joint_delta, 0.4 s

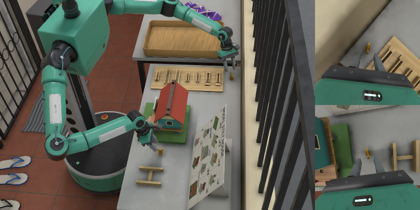R joints 45 60 -66 114 -128 68 38, 549 -296 71, 33 9 -94, 27 -96 0, 38. L joints 66 40 -74 57 -92 60 -36, 777 347 67, 26 -29 -92, -73 -68 1, 38. Torso joints 660. Base. Camera 1069 -1310 1595, -29 61 -74, 94 34 -8

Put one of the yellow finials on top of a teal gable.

R497496498491496494497500 L500500500501500500501500 B500500500
